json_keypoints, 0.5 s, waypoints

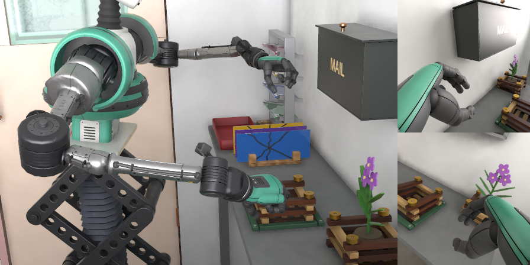R 446 -362 132, 8 48 -88, 89 37 28, 32, tips 15 24 124, 23 71 126, 6 71 125, -10 40 66, -21 39 59. L 519 170 291, 11 -70 -71, -85 30 -43, 32, tips 15 -23 124, 24 -71 125, 6 -70 125, -10 -40 66, -21 -39 59. Base. Camera 402 -1432 641, -8 95 -29, 100 7 -4
{"right": {"points": [436.5, -419.2, 237.0, 422.7, -371.5, 124.7, 468.9, -352.3, 139.2], "thumb": [14.8, 23.6, 124.1], "index": [23.3, 70.8, 125.8], "middle": [6.3, 70.5, 125.4], "ring": [-9.7, 39.9, 66.0], "little": [-21.5, 39.3, 59.4]}, "left": {"points": [506.5, 253.8, 375.8, 497.2, 177.7, 279.9, 541.6, 162.0, 302.2], "thumb": [14.7, -23.3, 124.2], "index": [23.9, -70.5, 125.3], "middle": [6.0, -70.3, 124.9], "ring": [-9.8, -39.9, 65.9], "little": [-21.1, -38.8, 59.4]}, "base": [0.0, 0.0, 0.000]}

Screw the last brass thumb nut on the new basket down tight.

{"right": {"points": [362.0, -521.4, 226.0, 378.8, -448.9, 128.3, 426.4, -449.5, 150.0], "thumb": [14.9, 23.0, 124.9], "ring": [-9.7, 39.9, 66.1], "little": [-21.1, 39.3, 59.5]}, "left": {"points": [506.3, 253.6, 375.9, 497.1, 177.6, 279.9, 541.5, 161.9, 302.2], "thumb": [14.5, -23.1, 124.3], "index": [23.8, -70.1, 124.9], "middle": [6.0, -69.9, 124.9], "ring": [-9.8, -39.8, 65.9], "little": [-20.5, -38.9, 58.7]}, "base": [-0.1, -0.2, 0.000]}
